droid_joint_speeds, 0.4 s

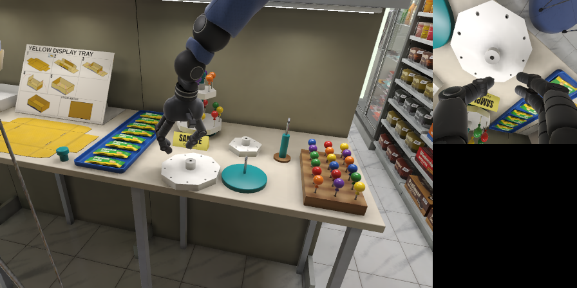R joints -39 101 -18 132 -18 -29 15, 391 -486 55, 27 9 -96, -13 99 6, 43, tips 0 -33 176, 15 33 178, -15 33 178. Torso joints 885. Base. Camera -384 -432 464, 87 -19 -46, -19 -98 5

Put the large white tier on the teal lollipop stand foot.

[-0.14, 0.14, 0.32, -0.15, -0.55, 0.55, 0.57, 0.71, 0.000, 0.000, 0.000, 0.000, 0.000, 0.000, 0.000, 0.000, 0.000, -0.009, 0.000, 0.000, -0.002]
